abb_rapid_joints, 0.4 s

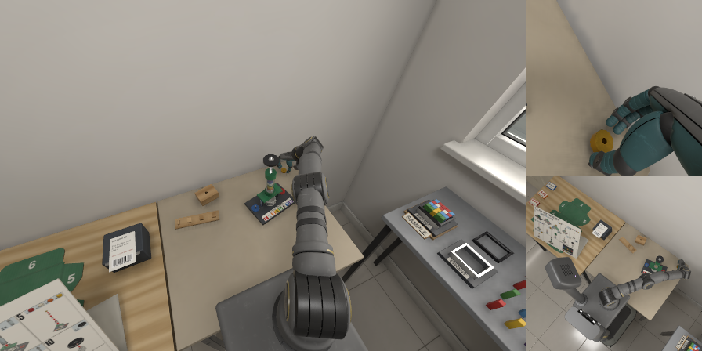R joints 27 83 -20 33 65 57 -85, 618 -246 21, 1 4 -100, 91 42 3, 34, tips 13 16 105, 17 63 105, 4 63 106. Torso joints 578. Base. Camera 13 126 750, 62 -27 -74, -40 -92 0
MoveAbsJ [27.4,82.8,-20.4,33.1,65.2,57.2,-85.0], vmax, fine, tool0;
g_MoveTo 34.5;
Set_thumb [12.6,15.7,104.8];
Set_index [17.4,62.8,105.4];
Set_middle [3.7,62.8,105.5];
Set_torso [578.5];
Set_base [0.0,0.0,0.0];

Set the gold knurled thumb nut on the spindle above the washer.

MoveAbsJ [27.7,84.4,-20.2,31.4,65.1,56.9,-84.8], vmax, fine, tool0;
g_MoveTo 34.8;
Set_thumb [12.7,15.5,104.8];
Set_base [0.1,-0.1,0.0];
